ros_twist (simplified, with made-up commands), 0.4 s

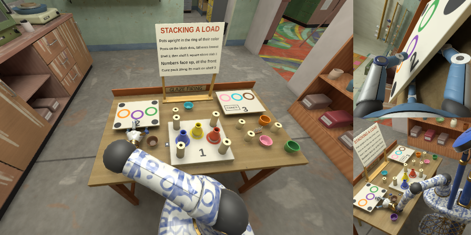R 597 343 50, 100 0 -5, -5 1 -100, 74, tips 0 -19 147, 50 29 147, -50 29 147. Base. Head -6 49. Camera 17 143 738, 66 -7 -75, -10 -99 0

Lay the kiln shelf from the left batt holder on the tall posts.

twist: {linear: {x: 0.097, y: -0.001, z: 0.004}, angular: {x: 0.00, y: -0.02, z: -0.01}}
gripper: {position: 0.074}
thumb: {thumb_x: 0.000, thumb_y: 0.000, thumb_z: 0.000}
index: {index_x: 0.000, index_y: 0.000, index_z: 0.000}
middle: {middle_x: 0.000, middle_y: 0.000, middle_z: 0.000}
cmd_vel: {linear: {x: 0.000, y: 0.000}, angular: {z: 0.000}}
head: {pan: 0.00, tilt: 0.00}
